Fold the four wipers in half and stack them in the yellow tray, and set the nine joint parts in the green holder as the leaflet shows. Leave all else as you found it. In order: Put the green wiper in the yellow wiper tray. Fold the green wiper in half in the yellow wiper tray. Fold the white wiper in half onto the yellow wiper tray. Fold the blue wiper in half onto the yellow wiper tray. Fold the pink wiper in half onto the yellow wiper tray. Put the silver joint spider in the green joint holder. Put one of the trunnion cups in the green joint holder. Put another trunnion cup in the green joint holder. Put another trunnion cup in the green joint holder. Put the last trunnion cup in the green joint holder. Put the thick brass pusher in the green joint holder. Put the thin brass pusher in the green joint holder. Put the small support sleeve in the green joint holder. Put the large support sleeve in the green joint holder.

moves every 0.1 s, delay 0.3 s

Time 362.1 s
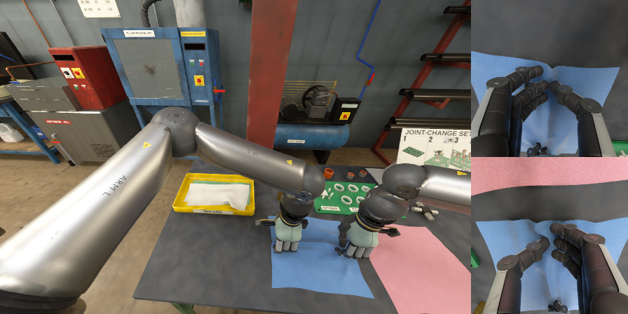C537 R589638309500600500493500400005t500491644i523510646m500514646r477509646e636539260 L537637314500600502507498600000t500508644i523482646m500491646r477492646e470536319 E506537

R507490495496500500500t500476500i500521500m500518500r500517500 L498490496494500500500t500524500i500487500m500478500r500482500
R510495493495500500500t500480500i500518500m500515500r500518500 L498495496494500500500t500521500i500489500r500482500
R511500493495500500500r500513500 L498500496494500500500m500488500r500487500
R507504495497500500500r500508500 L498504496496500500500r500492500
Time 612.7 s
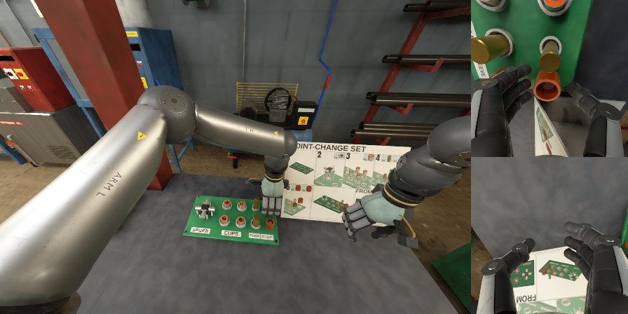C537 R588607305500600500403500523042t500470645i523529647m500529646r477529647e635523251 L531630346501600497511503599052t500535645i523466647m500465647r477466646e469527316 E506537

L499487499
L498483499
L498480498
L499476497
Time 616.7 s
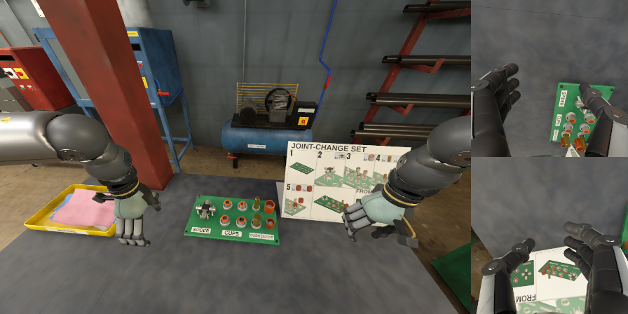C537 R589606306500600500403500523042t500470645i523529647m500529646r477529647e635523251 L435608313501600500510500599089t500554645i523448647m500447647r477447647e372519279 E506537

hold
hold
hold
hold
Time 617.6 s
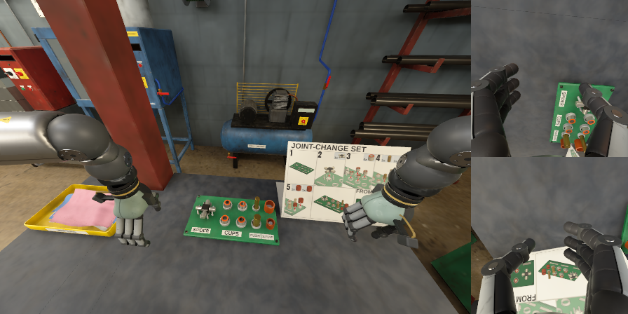C537 R589606305500600500403500523042t500470645i523529647m500529646r477529647e635523251 L435608313500600500510500599089t500554645i523448647m500447647r477447647e372519279 E506537

done
